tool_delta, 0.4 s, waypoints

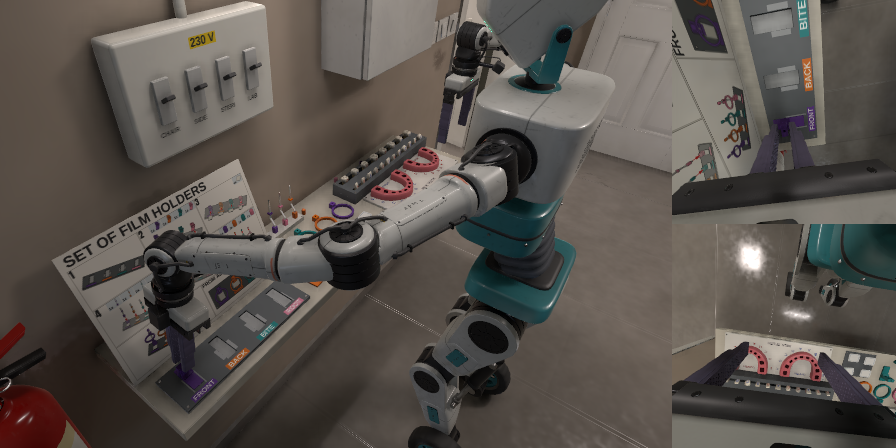R 348 573 1148, 0 100 0, -59 0 -81, 128. L -287 743 490, -8 99 -11, 79 0 -61, 20. Base. Camera 795, 1 63 78, 100 -2 0

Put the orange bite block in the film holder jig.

R500500500 L552502465504503529500 B500500500
